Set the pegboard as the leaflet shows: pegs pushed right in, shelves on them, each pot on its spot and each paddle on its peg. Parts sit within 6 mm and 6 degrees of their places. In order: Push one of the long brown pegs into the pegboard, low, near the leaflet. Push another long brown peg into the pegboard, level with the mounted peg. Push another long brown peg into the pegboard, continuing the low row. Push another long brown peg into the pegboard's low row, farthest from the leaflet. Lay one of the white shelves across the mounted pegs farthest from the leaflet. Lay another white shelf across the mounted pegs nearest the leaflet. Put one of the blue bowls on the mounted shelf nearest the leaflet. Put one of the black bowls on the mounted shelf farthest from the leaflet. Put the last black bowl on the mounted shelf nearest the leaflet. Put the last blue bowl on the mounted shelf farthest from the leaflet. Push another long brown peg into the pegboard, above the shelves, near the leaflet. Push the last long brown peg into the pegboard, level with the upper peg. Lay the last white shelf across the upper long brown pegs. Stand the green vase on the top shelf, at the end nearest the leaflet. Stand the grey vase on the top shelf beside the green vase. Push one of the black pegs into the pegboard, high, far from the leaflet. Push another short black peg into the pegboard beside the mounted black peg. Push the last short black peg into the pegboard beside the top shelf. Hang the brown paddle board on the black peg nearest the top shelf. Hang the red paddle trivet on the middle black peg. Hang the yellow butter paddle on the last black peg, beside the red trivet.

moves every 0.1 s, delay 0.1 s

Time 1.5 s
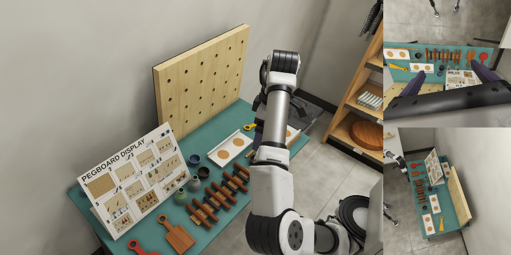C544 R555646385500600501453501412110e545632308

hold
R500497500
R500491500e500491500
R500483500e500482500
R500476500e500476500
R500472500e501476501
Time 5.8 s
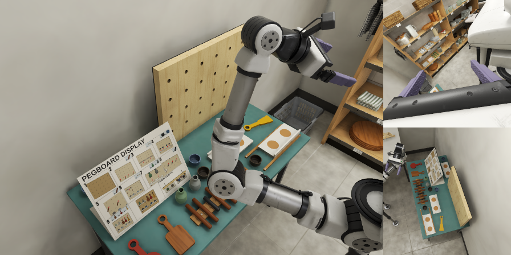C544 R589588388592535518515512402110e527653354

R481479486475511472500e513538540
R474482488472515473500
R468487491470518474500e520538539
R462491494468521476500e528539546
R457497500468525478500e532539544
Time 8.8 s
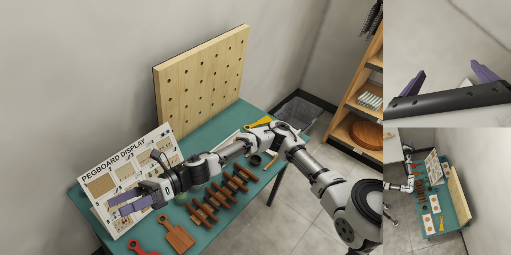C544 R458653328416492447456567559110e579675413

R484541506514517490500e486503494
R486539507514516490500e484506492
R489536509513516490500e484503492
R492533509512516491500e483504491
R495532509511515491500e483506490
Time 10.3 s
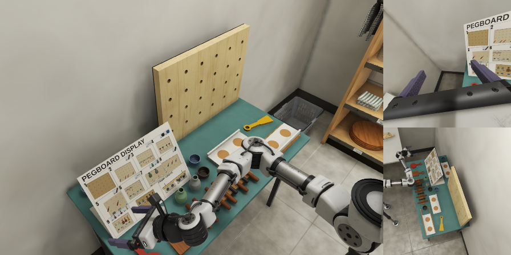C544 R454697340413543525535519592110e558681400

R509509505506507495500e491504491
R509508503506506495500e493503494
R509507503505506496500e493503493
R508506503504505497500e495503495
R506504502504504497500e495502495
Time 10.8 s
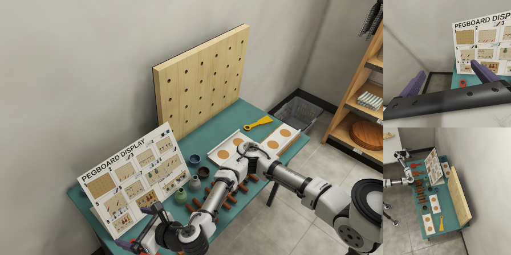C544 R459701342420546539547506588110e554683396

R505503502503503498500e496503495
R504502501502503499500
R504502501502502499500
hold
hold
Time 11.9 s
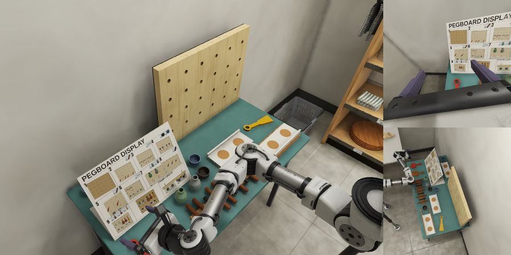C544 R463703344424547545551500586110e553684396

B497475500
B497471500
B496467500
B496464500
B495461500
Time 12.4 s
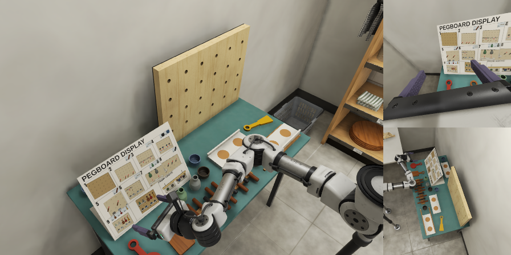C544 R470703355424547545551500586110e561684407

B495459500
B495457500
B495455499
B495455499
B495455500
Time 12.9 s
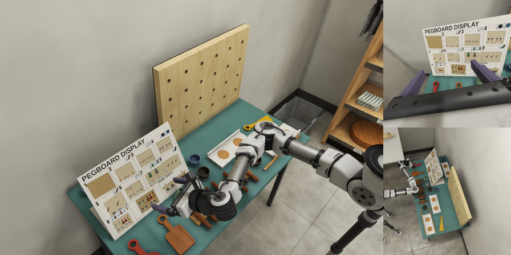C544 R483703373424547545551500586110e574684425

B495455500
B495456500
B495458500
B495460500
B495463500
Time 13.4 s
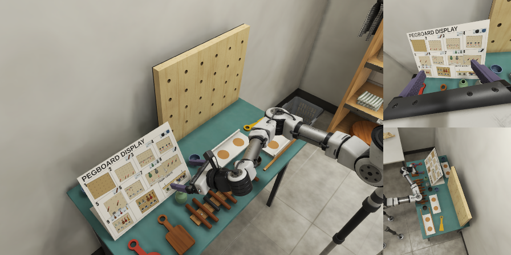C544 R497703392424547545551500586110e587684444

B496466500
B497470500
B497473500
B497478500
B498483500
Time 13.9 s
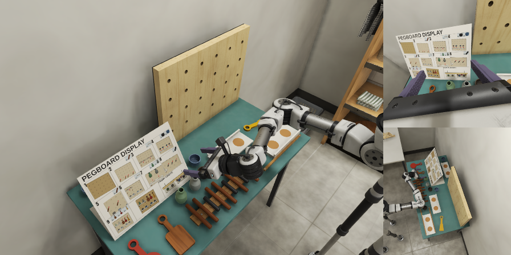C544 R507703406424547545551500586110e597684458

B499488500
B499492500
hold
hold
hold
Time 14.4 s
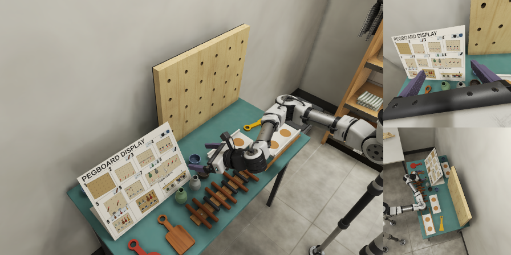C544 R510703411424547545551500586110e601684463

hold
hold
R503505499499501499460
R507513497499502498460
R513525493498503497460
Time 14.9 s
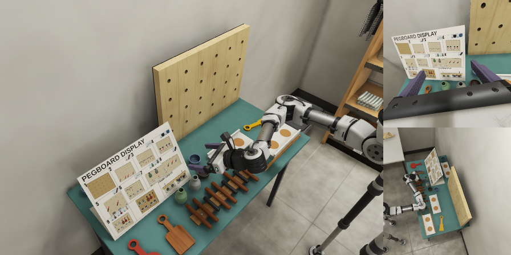C544 R511703411424547545551500586110e601684463

R518534491497504496460
R523543489496505494460
R526548488495506494460
R527549488495506494461
R527549488495506493500
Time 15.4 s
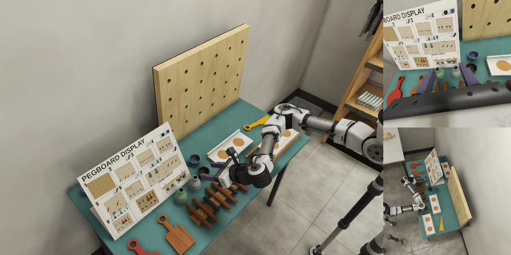C544 R521722406432556548558501582050e601695460

R527549487495507493500
R527549487495507493500
R525546488496506494500
R522540490496505494500
R516529492497504496500
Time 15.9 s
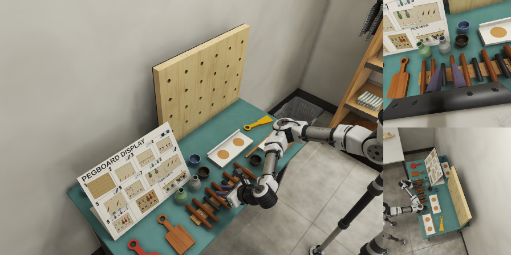C544 R535747400444567550567500575026e604710454

R510518495498502497500
R505508498
hold
R500500500
hold
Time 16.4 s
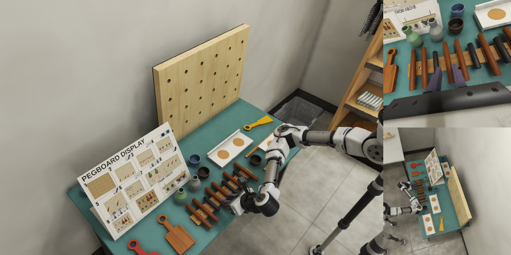C544 R540755398449571549569499572026e606715452

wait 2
R499503501500501500504
R499507502
R499514503
R499519503
R499521502
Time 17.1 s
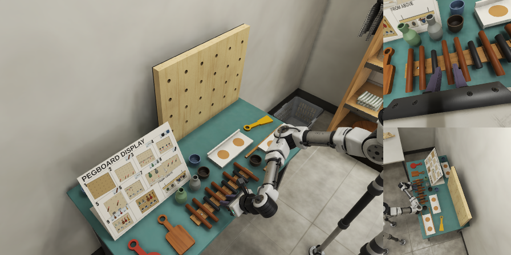C544 R539759398450571550570499572030e607716452

R500519500
R500513500
R500507500
R500503500
hold
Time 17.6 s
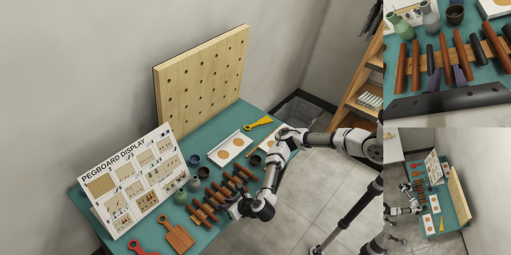C544 R539767399450571550570499572030e608718451

hold
R500500500500500500470
hold
hold
hold
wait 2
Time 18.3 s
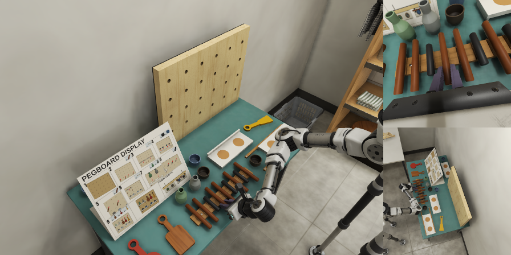C544 R539767399450571550570499572017e608718451

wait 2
R500496500
R500491501
R500482506
R500475513
R499471525
R498470535
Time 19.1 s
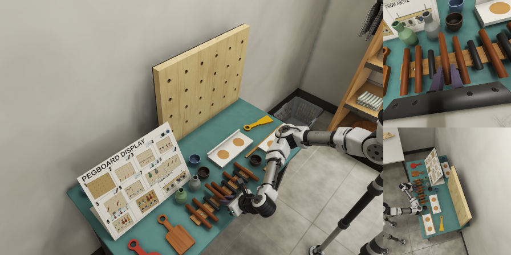C544 R539760401450571550570499572017e609715454

R496472543500500500500
R492475547
R484483548
R475489547
R468495546
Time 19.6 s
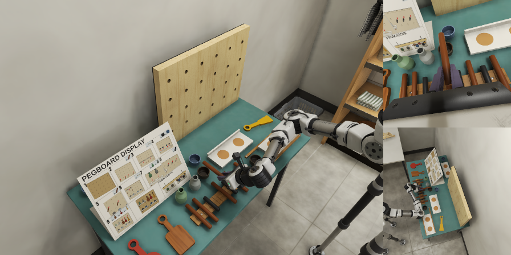C544 R535747423450571549570500572017e618706467

R465498545
R464500545
R463500544
R464500543
R466500540
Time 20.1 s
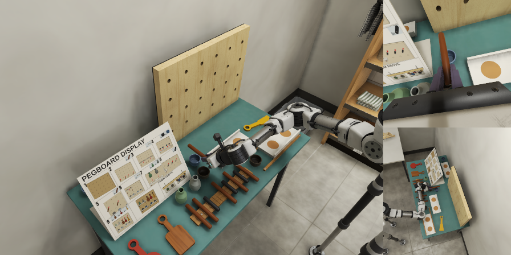C544 R517746446450571550570499571017e620700471

R470502534
R474502527
R482503518
R489502510
R495501503
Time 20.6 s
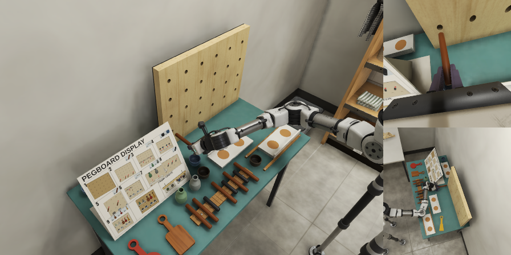C544 R503747463450571550570500571017e615697470

hold
hold
hold
R500501501
R499501502
R497500503
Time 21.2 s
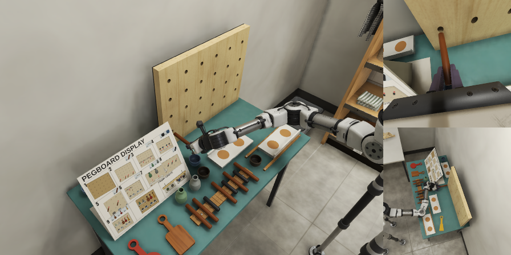C544 R501747464450571550570500572017e615697469

R496499504
R496500505
R497500505
R496500504
R496500504
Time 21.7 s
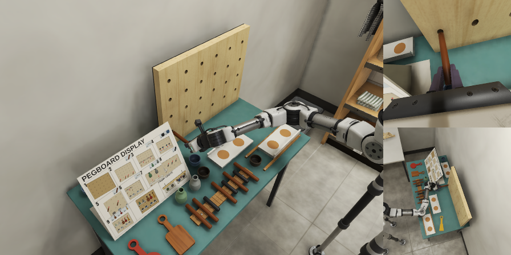C544 R499747466450571550570500572017e614697469

R496500504
R496500504
R496500504
R496500504
R495500505
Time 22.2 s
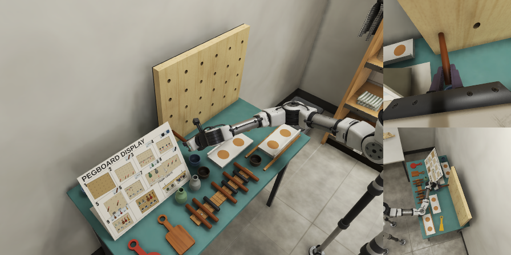C544 R497747468450571550570500572017e613696468

R495500504
R496500504
R496500504
R496500504
R496500504
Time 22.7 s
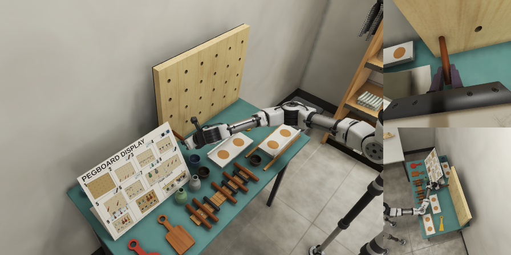C544 R495747470450571550570500572017e611696468

R496500504
R496500504
R496500504
R495500505
R495500505
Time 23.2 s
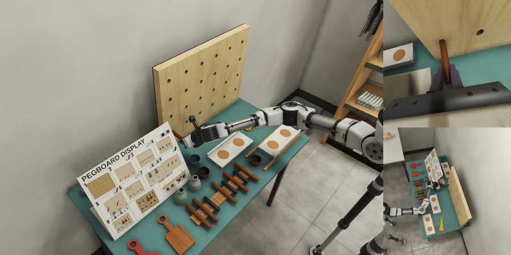C544 R493747473450571550570500572017e610695467

R496500504
R497500503
R497500503
hold
R500501500500500500500
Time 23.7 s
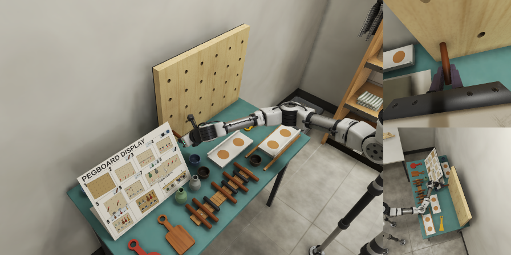C544 R491747474450571550570500571017e609695466

R500500500
hold
hold
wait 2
R500500500500500500513
hold
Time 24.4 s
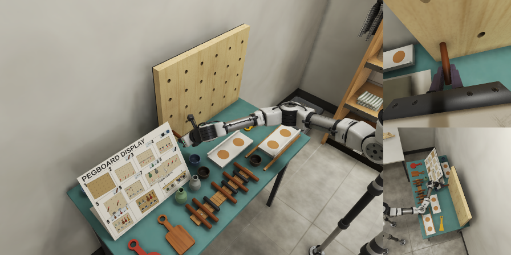C544 R491747474450571550570500571017e609695466

hold
hold
hold
hold
R501497498
R504493496
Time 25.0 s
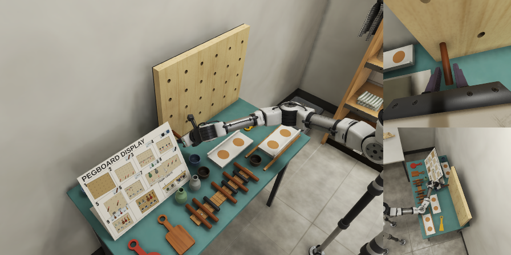C544 R491747474450571550570500571030e609695466

R509487491
R514485486
R520488478
R525495470500500500503
R530503463
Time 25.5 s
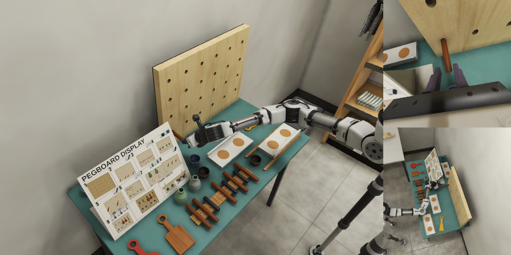C544 R498741466450571549570500571030e612694469

R533509458
R535512456
R536514456
R536513456500500500500
R536513455e503512496
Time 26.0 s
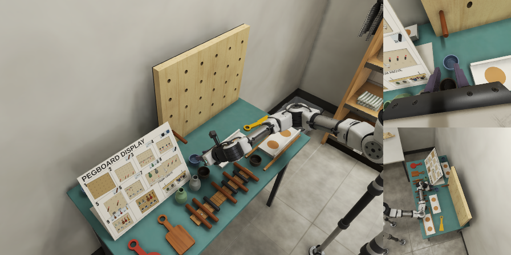C544 R516746444449571549570500572033e618700470

R536513455
R535513455
R535514455500499499500
R535513455
R533512458
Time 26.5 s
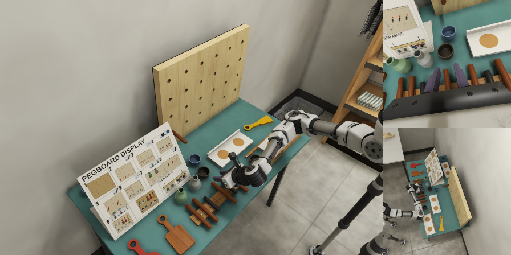C544 R535752421449571549569500573033e619708467

R529511463
R521508473
R513505483
R506502492
R502501497
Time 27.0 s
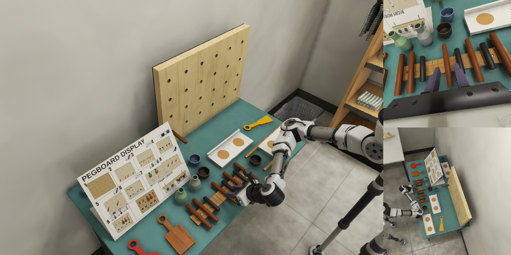C544 R546756407449571549569500573033e616714461

hold
hold
R500504500
R499508500500501501500
R499514499
R499519499500501500500
